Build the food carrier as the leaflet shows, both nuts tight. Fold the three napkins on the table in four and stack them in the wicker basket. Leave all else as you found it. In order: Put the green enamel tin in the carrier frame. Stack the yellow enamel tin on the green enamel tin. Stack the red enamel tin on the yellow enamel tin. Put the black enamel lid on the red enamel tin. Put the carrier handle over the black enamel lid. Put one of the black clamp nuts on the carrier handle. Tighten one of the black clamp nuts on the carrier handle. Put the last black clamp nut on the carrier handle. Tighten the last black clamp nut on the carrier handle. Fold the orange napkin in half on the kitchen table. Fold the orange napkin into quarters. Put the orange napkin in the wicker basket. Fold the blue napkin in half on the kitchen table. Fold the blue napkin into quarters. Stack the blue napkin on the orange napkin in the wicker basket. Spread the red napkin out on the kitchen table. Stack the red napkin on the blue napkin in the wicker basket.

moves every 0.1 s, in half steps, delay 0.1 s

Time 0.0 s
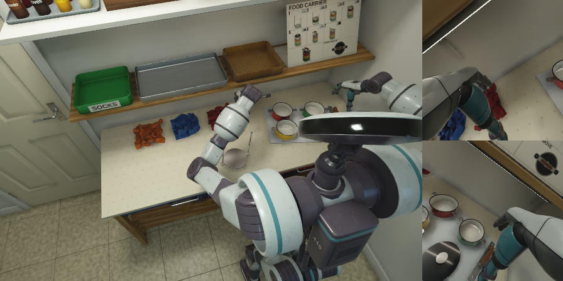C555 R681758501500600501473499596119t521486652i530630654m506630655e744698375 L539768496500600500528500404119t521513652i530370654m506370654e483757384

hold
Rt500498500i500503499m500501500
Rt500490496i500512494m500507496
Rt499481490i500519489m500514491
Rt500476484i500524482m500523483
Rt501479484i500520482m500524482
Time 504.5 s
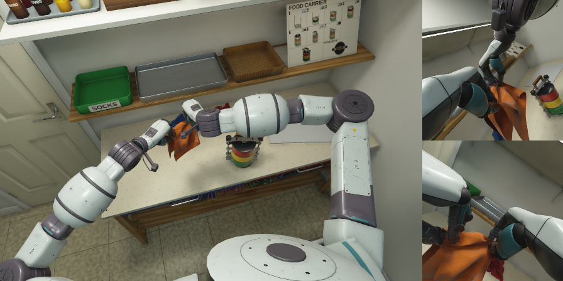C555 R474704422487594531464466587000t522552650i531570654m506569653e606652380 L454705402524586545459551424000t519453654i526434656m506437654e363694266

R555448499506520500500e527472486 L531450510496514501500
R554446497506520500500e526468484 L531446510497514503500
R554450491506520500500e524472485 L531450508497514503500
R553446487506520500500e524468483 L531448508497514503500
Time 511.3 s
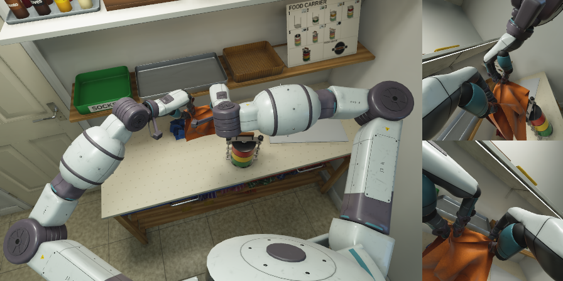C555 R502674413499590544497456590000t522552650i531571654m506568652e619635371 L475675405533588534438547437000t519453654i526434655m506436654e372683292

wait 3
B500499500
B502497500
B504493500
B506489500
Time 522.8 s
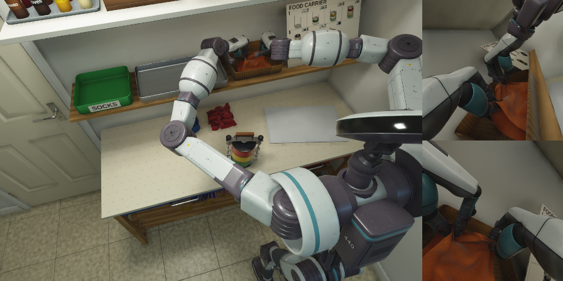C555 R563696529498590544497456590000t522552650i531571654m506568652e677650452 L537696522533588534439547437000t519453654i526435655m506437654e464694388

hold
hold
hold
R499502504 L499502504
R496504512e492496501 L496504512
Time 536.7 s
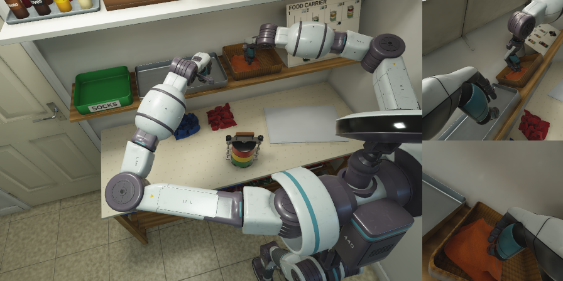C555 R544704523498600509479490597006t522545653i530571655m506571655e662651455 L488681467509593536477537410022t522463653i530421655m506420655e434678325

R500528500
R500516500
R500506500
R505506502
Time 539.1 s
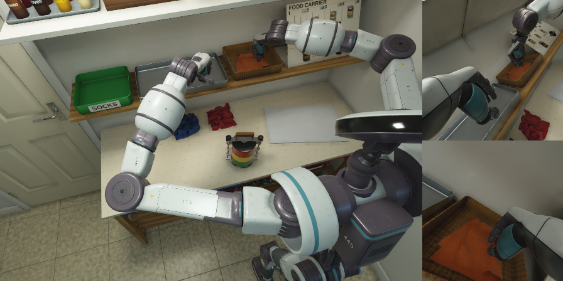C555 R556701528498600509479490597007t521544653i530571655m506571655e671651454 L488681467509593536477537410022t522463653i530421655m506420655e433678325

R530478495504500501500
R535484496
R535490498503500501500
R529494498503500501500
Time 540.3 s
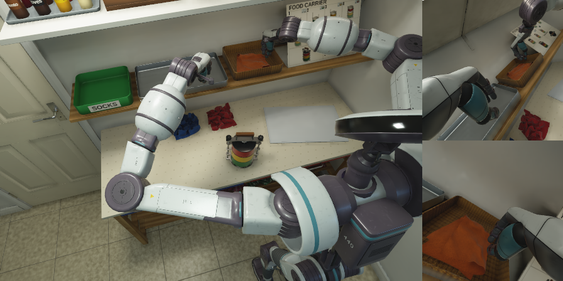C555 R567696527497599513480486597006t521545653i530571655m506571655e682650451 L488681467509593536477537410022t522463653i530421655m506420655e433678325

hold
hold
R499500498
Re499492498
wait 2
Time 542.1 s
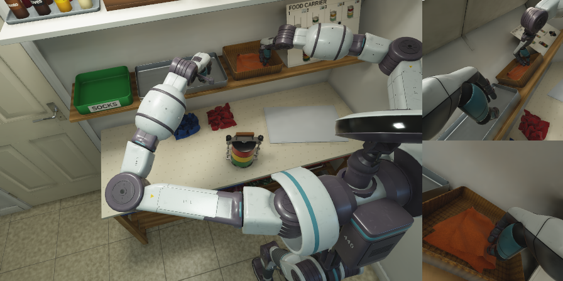C555 R565707526498600508480491597006t521545653i530571655m506571655e680653453 L488681467509593536477537410022t522463653i530421655m506420655e433678325

R486502497
R483502495
R485502495 L500500500
R485502495
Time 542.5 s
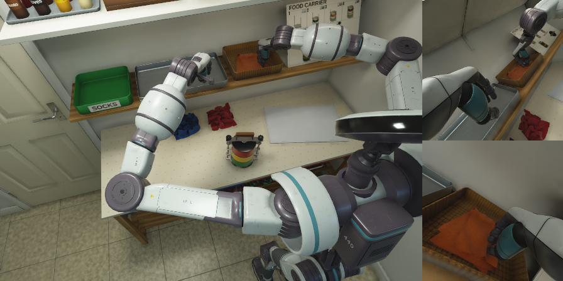C555 R562707525498600508479492597006t521545653i530571655m506571655e678653453 L488681467509593536477537410022t522463653i530421655m506420655e433678325

R485500495
R485500495
R485502495
R483502495
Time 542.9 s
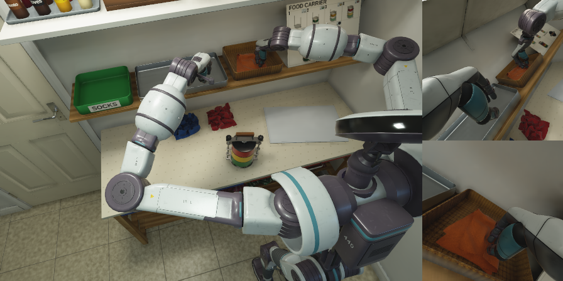C555 R559708524498600508479492598006t521545653i530571655m506571655e675654454 L488681467509593536477537410022t522463653i530421655m506420655e433678325

R483502495
R485500495
R485500495
R487500494e489492500
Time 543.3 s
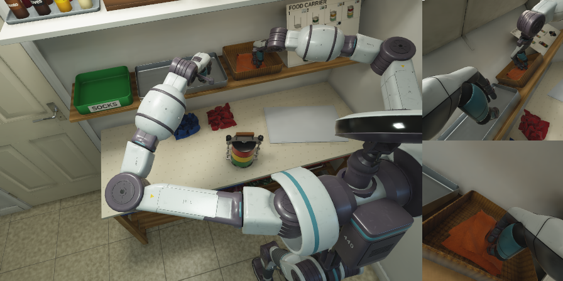C555 R556708522498600508480492598006t521545653i530571655m506571655e673654454 L488681467509593536477537410022t522463653i530421655m506420655e433678325

R490500497
R495492498
R500488500
R502476499
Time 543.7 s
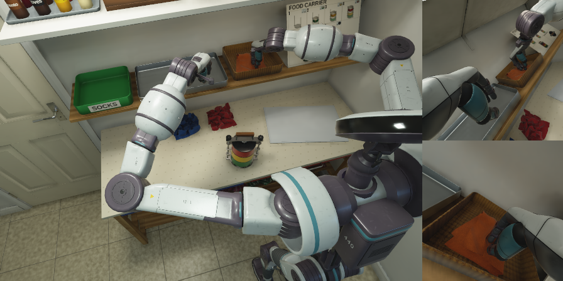C555 R554707522498600508479492597006t521545653i530571655m506571655e671653454 L488681466509593536477537410022t522463653i530421655m506420655e434678325

R503468501
R502464499504500501500
R506464498507500502500
R515468499509500501500
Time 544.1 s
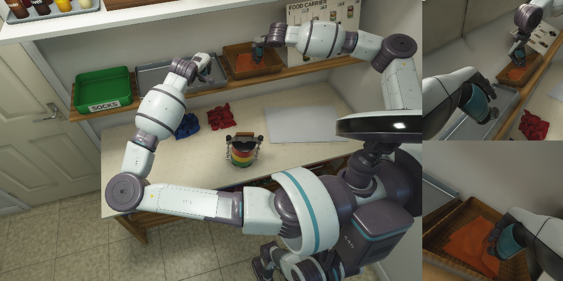C555 R555700522498599510480490597006t521545653i530571655m506571655e671651454 L488681467509593536477537410022t522463653i530421655m506420655e434678325

R523474500509500501500e526482491
R522484501509500501500
R517490500507500502500
R509496501
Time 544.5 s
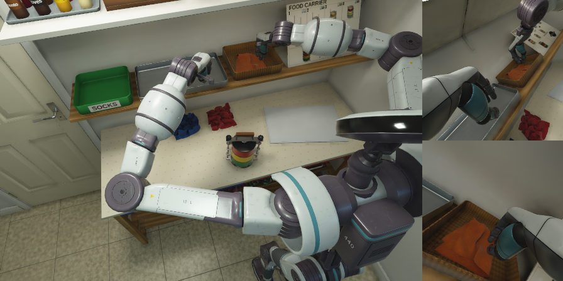C555 R558696522497599516480484597006t521545653i530571655m506571655e676647452 L488681467509593536477537410022t522463653i530421655m506420655e434678325

R503498501
hold
hold
hold
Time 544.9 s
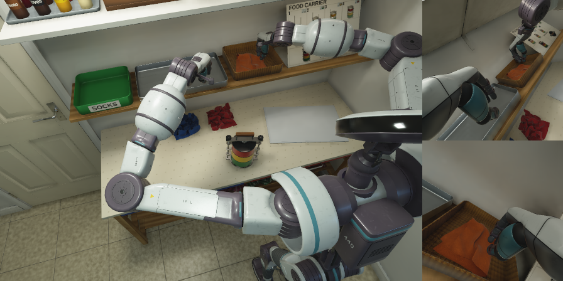C555 R559695522496598517480482596006t521545653i530571655m506571655e678648452 L488681467509593536477537410022t522463653i530421655m506420655e434678325

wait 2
R500484489503500501500
R504466475505498502500
R506450453509494501500
R510450435511492502500e536472483
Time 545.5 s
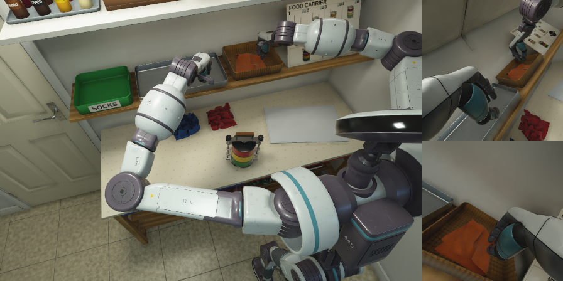C555 R560692520496598519479480596006t521545653i530571655m506571655e679646451 L488682467509593536477537410022t522463653i530421655m506420655e434678325

R509460418510490503500e540474481
R511474411505486502500e544484482
R507486408503486501500e541494485
R505492409503486501500e533494486
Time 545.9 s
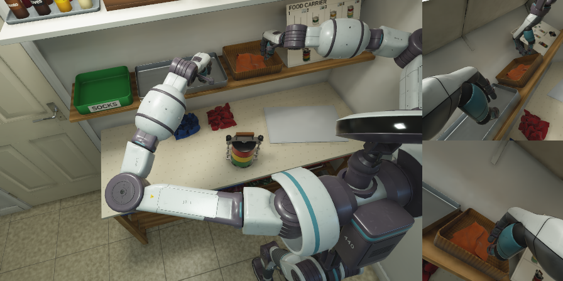C555 R561683504492596526473473592006t521545653i530571655m506571655e688642447 L488681466509593536477537410022t522463653i530421655m506420655e434678325

R505494407503486501500e529492485
R504496409503488501500e525490487
R503498425503492501500
R501500444500494500500
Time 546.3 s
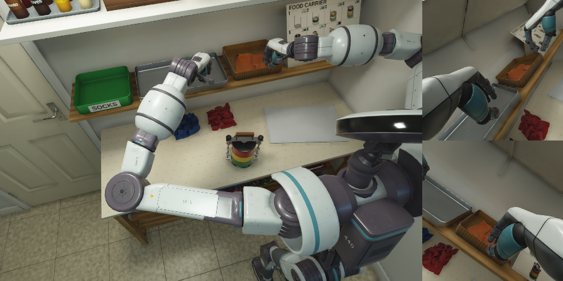C555 R563681485488595528464469588006t521545653i530571655m506571655e695640444 L488681467509593536477537410022t522463653i530421655m506420655e434678325

R500502470
R499502492
hold
hold
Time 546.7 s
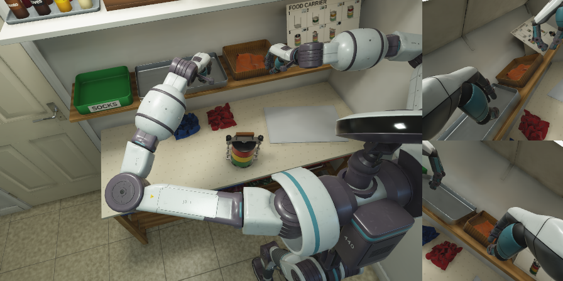C555 R563681477487595529462469587006t521545653i530571655m506571655e697640444 L488681466509593536477537410022t522463653i530421655m506420655e434678325

hold
B499502500
B498505500
B496509500
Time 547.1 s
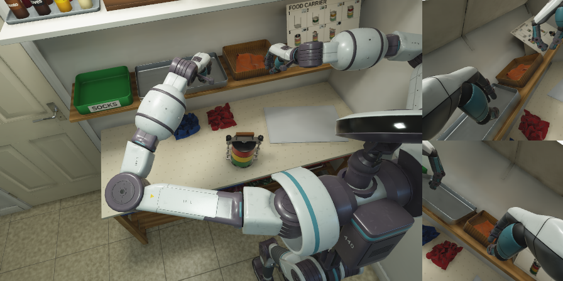C555 R563681477487595528462469587006t521545653i530571655m506571655e696640444 L488681466509593536477537410022t522463653i530421655m506420655e433678325

B495513500
B493516500
B492519500
B490522500
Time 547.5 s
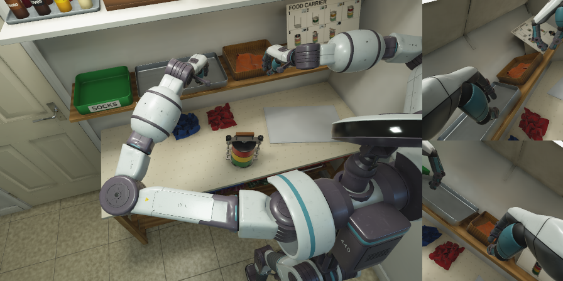C555 R559681474487595528462469587006t521545653i530571655m506571655e692640440 L484681463509593536477537410022t522463653i530421655m506420655e429678321

B489525500
B488528500
B487531500
B486533500
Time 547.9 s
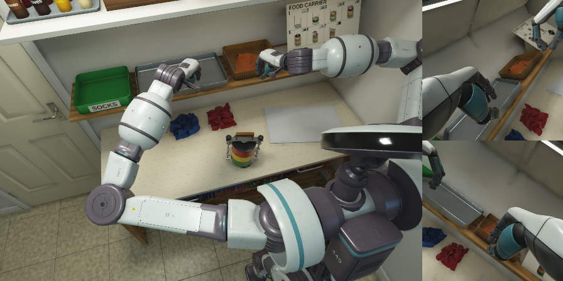C555 R550681467487595528462469587006t521545653i530571655m506571655e683640433 L475681456509593536477537410022t522463653i530421655m506420655e420678314

B486535500
B485536500
B484538500
B483539500
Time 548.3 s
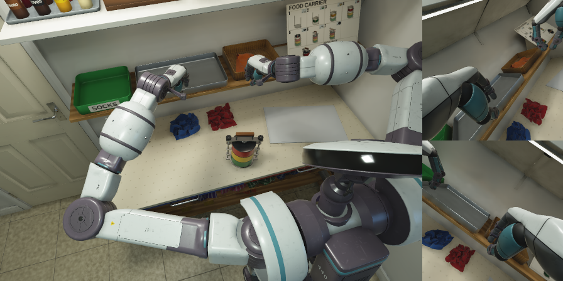C555 R537681457487595528462469587006t521545653i530571655m506571655e671640423 L463681446509593536477537410022t522463653i530421655m506420655e408678304

B483539500
B483540500
B483540500
B483540500
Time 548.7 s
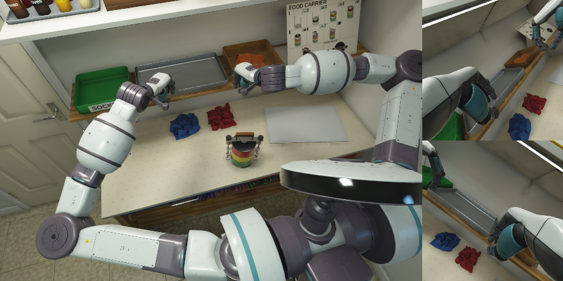C555 R523681445487595528462469587006t521545653i530571655m506571655e657640412 L448681434509593536477537410022t522463653i530421655m506420655e394678293

B484539500
B484538500
B484536500
B485535500
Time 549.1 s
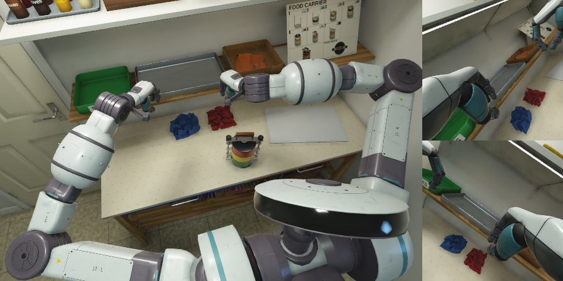C555 R509681434487595528462469587006t521545653i530571655m506571655e643640400 L434681423509593536477537410022t522463653i530421655m506420655e380678282

B486533499
B487531499
B488528500
B489526501
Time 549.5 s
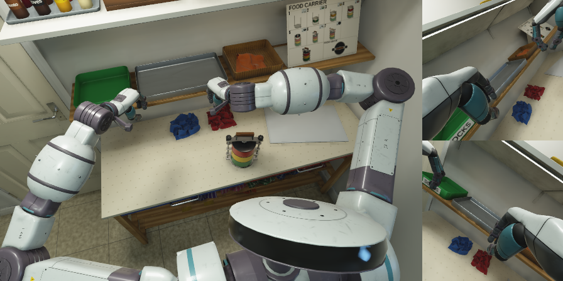C555 R499681425487595528462469587006t521545653i530571655m506571655e631640390 L424681414509593536477537410022t522463653i530421655m506420655e368678272

B490523500
B492520500
B493516500
B495512500
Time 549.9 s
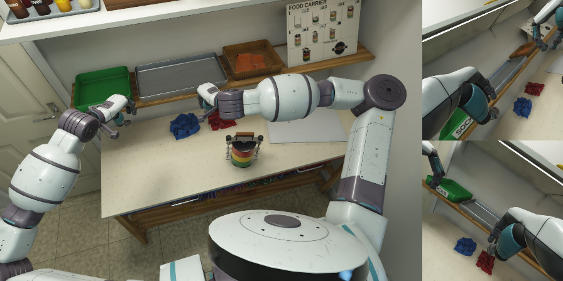C555 R489681417487595528462469587006t521545653i530571655m506571655e622640384 L414681406509593536477537410022t522463653i530421655m506420655e359678265

B496509500
B498506500
hold
hold
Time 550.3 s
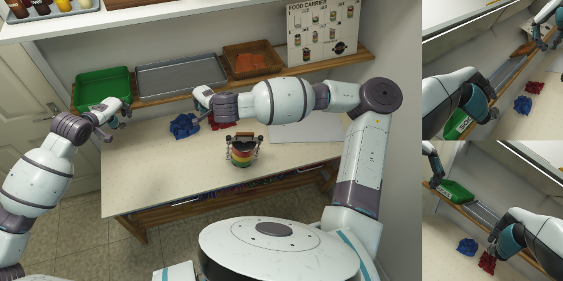C555 R485681414487595528462469587006t521545653i530571655m506571655e619640381 L410681404509593536477537410022t522463653i530421655m506420655e356678262

hold
hold
hold
hold
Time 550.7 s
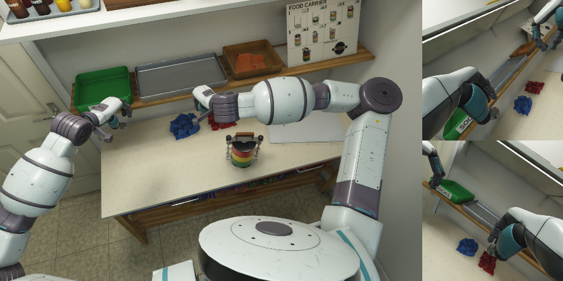C555 R486681415487595528462469587006t521545653i530571655m506571655e619640381 L411681404509593536477537410022t522463653i530421655m506420655e356678262

R497502499 L500504500i500499500
R496514499t500497500i500504500m500503500 L503520501t500504501i500496500m500496500
R493528498497498499500t500493500i500507500m500507500 L506544504498502501500t500508501i500493500m500493500
R487548498497496497500t500490500i500510500m500510500 L508572510494502502500t500507500
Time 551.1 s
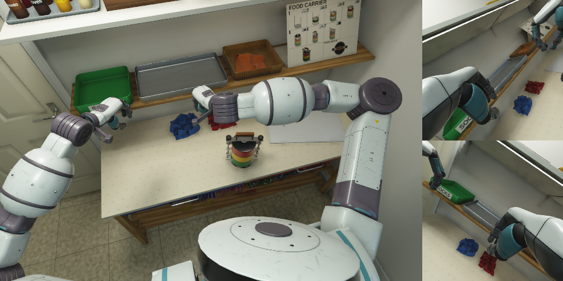C555 R485682414487595528462469587007t521544653i530571655m506572655e618640381 L411683404509593536477537410024t522464653i530420655m506420655e356678262

R482560498497494497500t500489500i500511500m500511500e486524514 L511588517494502502500
R480570499495494498500t500488500i500511500m500511500e484528514 L512598521494502500500
R483568500496494499500t500491500i500509500m500509500e488530513 L514600521494502500500
R483568500496494499500e488532513 L515596524494502502500
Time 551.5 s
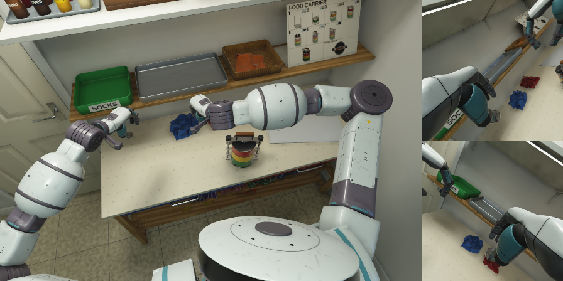C555 R482695414489596525458473587032t521532653i530584655m506584655e615646384 L413701407509594532475533409037t521471653i530414655m506413655e356683264

R486574497495494498500e486536514 L520598525494502502500
R487572498497494499500e490538512 L519594529494502502500
R490574502497494499500e489536510 L518594532494502502500
R492580503495494498500e489540510 L521596535494502502500
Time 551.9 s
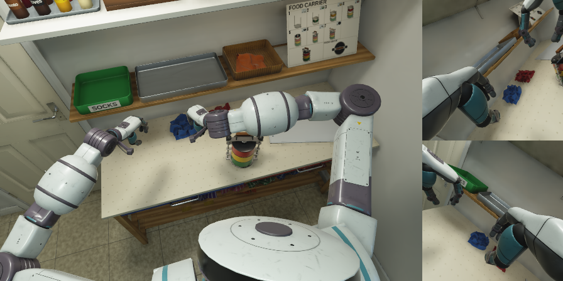C555 R478709413489597522454476586042t521527653i530589655m506590655e612652387 L416721412508596527473529408037t521471653i530414655m506413655e358689270

R492578503495494498500e493540509 L520592537494502502500
R495580504497494499500e496544508 L522592537496504501500
R498582507497494499500e498546507 L522590539496504501500
R499586509497494499500e498548507 L524590542496502501500
